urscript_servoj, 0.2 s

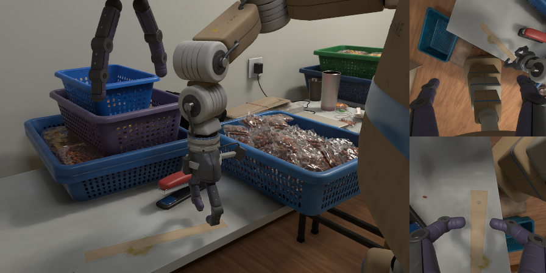R joints 87 9 -116 84 -63 -2 32, 385 -134 25, 0 0 -100, -70 72 0, 35, tips 0 -26 130, 0 26 130. L joints 137 -9 -122 75 -64 53 -97, 406 50 337, 0 0 -100, 0 -100 0, 126, tips 0 75 146, 0 -74 147. Torso joints 464. Camera 133 472 433, 36 -87 -34, -93 -38 -1
servoj([1.5245, 0.1510, -2.0238, 1.4687, -1.1033, -0.0304, 0.5568]) # right
rq_move(183) # right
set_thumb([0.000, -0.026, 0.130]) # right
set_index([0.000, 0.026, 0.130]) # right
servoj([2.3830, -0.1577, -2.1274, 1.3014, -1.1141, 0.9168, -1.6898]) # left
rq_move(0) # left
set_thumb([0.000, 0.075, 0.146]) # left
set_index([0.000, -0.074, 0.147]) # left
set_torso([0.464])

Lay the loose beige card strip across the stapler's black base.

servoj([1.4841, 0.1380, -2.0415, 1.4288, -1.0741, -0.0502, 0.5354]) # right
rq_move(186) # right
set_thumb([0.000, -0.027, 0.130]) # right
set_index([0.000, 0.025, 0.130]) # right
